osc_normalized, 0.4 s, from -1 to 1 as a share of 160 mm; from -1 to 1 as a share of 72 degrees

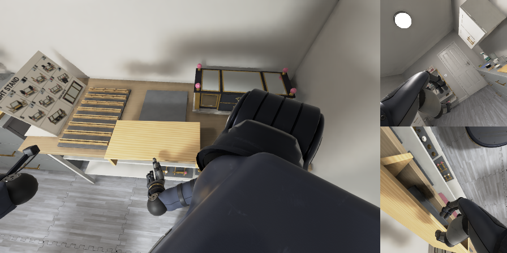R 388 -231 94, 78 -62 0, 0 0 -100, 34, tips 15 22 124, 24 71 125, 6 71 125, -10 40 66, -21 39 59. L 686 161 356, 65 36 -67, -59 -32 -74, 30, tips 15 -24 125, 24 -69 126, 6 -69 125, -10 -40 66, -21 -39 60. Base. Head -57 55. Camera 90 -60 824, 32 -48 -82, -83 -55 0

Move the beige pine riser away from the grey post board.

[0.173, -0.148, -0.002, 0.000, 0.000, 0.000, 0.29, 0.000, 0.000, 0.000, 0.000, 0.000, 0.000, 0.000, 0.000, 0.000, 0.000, 0.000, 0.000, 0.000, 0.000, 0.000, 0.000, 0.000, 0.000, 0.000, 0.000, 0.000, 0.39, 0.000, 0.000, 0.000, 0.000, 0.000, 0.000, 0.000, 0.000, 0.000, 0.000, 0.000, 0.000, 0.000, 0.000, 0.000, 0.000, 0.000, 0.000, 0.000, 0.000]
